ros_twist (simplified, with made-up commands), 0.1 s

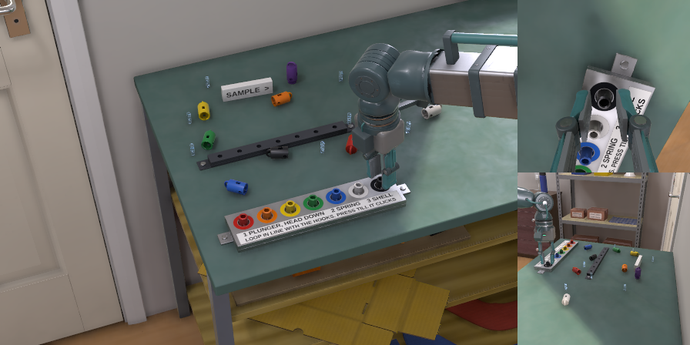R 453 -347 42, -9 -6 -99, -50 87 0, 25. Base. Camera 742 738 1059, -5 -74 -67, -99 11 -5

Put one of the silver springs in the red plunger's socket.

twist: {linear: {x: 0.115, y: -0.064, z: 0.039}, angular: {x: 0.06, y: -0.07, z: 0.19}}
gripper: {position: 0.025}
cmd_vel: {linear: {x: 0.000, y: 0.000}, angular: {z: 0.00}}
